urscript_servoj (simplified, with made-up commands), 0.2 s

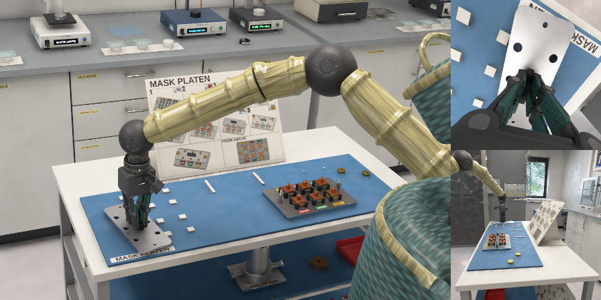R joints 123 -18 45 71 -33 -60 52, 740 318 41, 0 1 -100, -9 100 1, 12. Torso joints 571. Camera -551 823 963, 77 -45 -46, -48 -88 6
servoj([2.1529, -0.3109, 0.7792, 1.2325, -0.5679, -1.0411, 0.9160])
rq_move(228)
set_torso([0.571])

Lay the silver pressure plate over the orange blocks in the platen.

rq_move(254)
